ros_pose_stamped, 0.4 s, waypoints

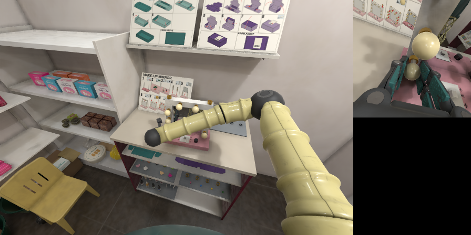R 759 93 66, 81 -19 -56, -21 -98 2, 32. Base. Camera 136 4 676, 78 4 -63, 5 -100 0
pose: {position: {x: 0.7588, y: 0.0933, z: 0.0659}, orientation: {x: 0.879, y: -0.090, z: 0.464, w: 0.058}}
gripper: {position: 0.0316}
base: {forward: 0.0000, left: 0.0000, turn_left: 0.000}

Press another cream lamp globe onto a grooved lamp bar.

pose: {position: {x: 0.7695, y: 0.0908, z: 0.0626}, orientation: {x: 0.879, y: -0.090, z: 0.464, w: 0.058}}
gripper: {position: 0.0000}
